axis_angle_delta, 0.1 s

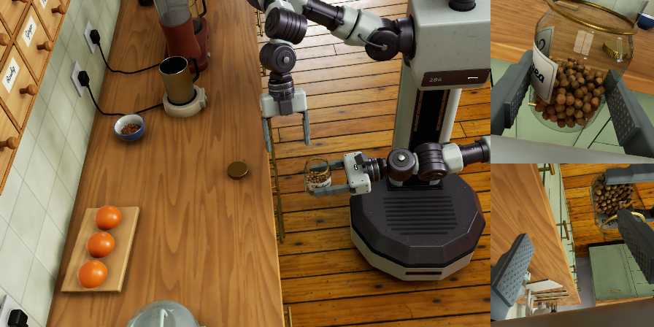R 416 -481 158, 42 6 -91, -23 97 -5, 90. L 461 -418 58, 12 -99 -10, -99 -12 0, 70. Camera 1323 -406 1118, -65 -14 -74, -7 99 -13

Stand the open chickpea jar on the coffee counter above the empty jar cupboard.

right position: 1.3 4.5 0.0; rotation: 0.30 -0.62 -0.73 9.3
left position: 0.0 0.0 0.1; rotation: -0.99 -0.09 0.08 0.1; gripper: 6.0
